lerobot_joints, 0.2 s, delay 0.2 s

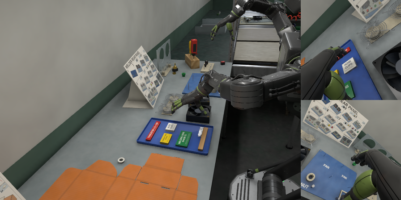R joints 148 68 -113 123 95 -83 53, 397 -259 335, 0 -1 -100, 100 2 0, 96, tips 15 -12 123, 21 106 124, 4 106 125, -13 107 122, -28 104 102. L joints 100 56 -111 122 50 -66 80, 474 222 86, -1 1 -100, -100 -5 1, 96, tips 15 31 112, 21 -124 112, 4 -124 113, -13 -125 110, -29 -121 89. Torso joints 423. Base. Camera 240 1178 690, 37 -80 -47, -92 -38 -7
{"right_j1.pos": 147.9, "right_j2.pos": 67.6, "right_j3.pos": -112.7, "right_j4.pos": 123.2, "right_j5.pos": 95.0, "right_j6.pos": -82.7, "right_j7.pos": 52.6, "right_grip.pos": 100, "right_thumb_x.pos": 15.0, "right_thumb_y.pos": -12.0, "right_thumb_z.pos": 123.1, "right_index_x.pos": 21.1, "right_index_y.pos": 105.6, "right_index_z.pos": 124.2, "right_middle_x.pos": 4.0, "right_middle_y.pos": 106.3, "right_middle_z.pos": 125.3, "right_ring_x.pos": -12.5, "right_ring_y.pos": 106.7, "right_ring_z.pos": 121.6, "right_little_x.pos": -28.1, "right_little_y.pos": 104.4, "right_little_z.pos": 102.2, "left_j1.pos": 99.5, "left_j2.pos": 56.2, "left_j3.pos": -111.1, "left_j4.pos": 122.1, "left_j5.pos": 49.8, "left_j6.pos": -66.4, "left_j7.pos": 80.2, "left_grip.pos": 100, "left_thumb_x.pos": 14.9, "left_thumb_y.pos": 30.6, "left_thumb_z.pos": 111.9, "left_index_x.pos": 21.0, "left_index_y.pos": -123.8, "left_index_z.pos": 112.2, "left_middle_x.pos": 3.9, "left_middle_y.pos": -124.0, "left_middle_z.pos": 113.2, "left_ring_x.pos": -12.6, "left_ring_y.pos": -124.7, "left_ring_z.pos": 109.6, "left_little_x.pos": -29.2, "left_little_y.pos": -120.6, "left_little_z.pos": 88.8, "t1.pos": 422.7, "forward.pos": 0.0, "left.pos": 0.0, "turn_left.pos": 0.0}

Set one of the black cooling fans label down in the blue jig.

{"right_j1.pos": 147.7, "right_j2.pos": 66.8, "right_j3.pos": -112.7, "right_j4.pos": 123.0, "right_j5.pos": 95.0, "right_j6.pos": -82.5, "right_j7.pos": 53.1, "right_grip.pos": 100, "right_thumb_x.pos": 14.9, "right_thumb_y.pos": -12.0, "right_thumb_z.pos": 123.1, "right_index_x.pos": 21.1, "right_index_y.pos": 105.6, "right_index_z.pos": 124.3, "right_middle_x.pos": 3.9, "right_middle_y.pos": 106.3, "right_middle_z.pos": 125.3, "right_ring_x.pos": -12.6, "right_ring_y.pos": 106.7, "right_ring_z.pos": 121.6, "right_little_x.pos": -28.2, "right_little_y.pos": 104.3, "right_little_z.pos": 102.2, "left_j1.pos": 99.4, "left_j2.pos": 56.5, "left_j3.pos": -111.2, "left_j4.pos": 121.8, "left_j5.pos": 49.9, "left_j6.pos": -65.8, "left_j7.pos": 79.8, "left_grip.pos": 100, "left_thumb_x.pos": 15.1, "left_thumb_y.pos": 30.8, "left_thumb_z.pos": 111.6, "left_index_x.pos": 20.9, "left_index_y.pos": -124.0, "left_index_z.pos": 112.1, "left_middle_x.pos": 3.9, "left_middle_y.pos": -124.2, "left_middle_z.pos": 113.2, "left_ring_x.pos": -12.7, "left_ring_y.pos": -124.5, "left_ring_z.pos": 109.6, "left_little_x.pos": -29.2, "left_little_y.pos": -120.7, "left_little_z.pos": 89.1, "t1.pos": 422.7, "forward.pos": -11.6, "left.pos": -91.1, "turn_left.pos": 1.5}
